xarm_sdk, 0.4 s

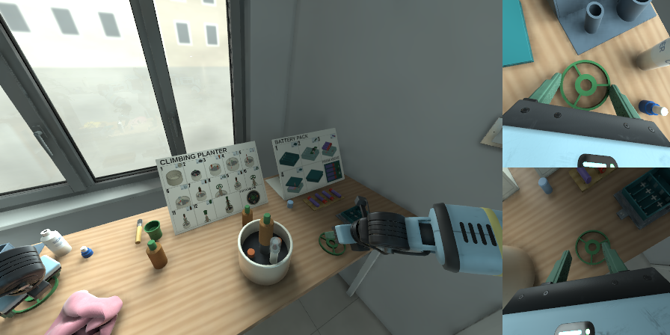R 557 -291 84, 57 6 -82, 9 -100 0, 58. L 417 618 18, 14 53 -84, 97 -25 0, 89. Base. Camera 189 0 569, 86 0 -52, 0 -100 0
right.set_servo_cartesian([557.2, -290.7, 83.6, -179.8, -35.3, 5.2])
right.set_gripper_position(445)
left.set_servo_cartesian([417.2, 617.9, 17.8, 179.7, -33.2, 75.4])
left.set_gripper_position(689)
base.move(0.0, 0.0, 0.0)

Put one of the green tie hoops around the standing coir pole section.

right.set_servo_cartesian([557.1, -290.8, 83.7, -179.8, -35.3, 5.1])
left.set_servo_cartesian([420.5, 592.1, 86.2, 179.5, -33.2, 72.4])
left.set_gripper_position(612)
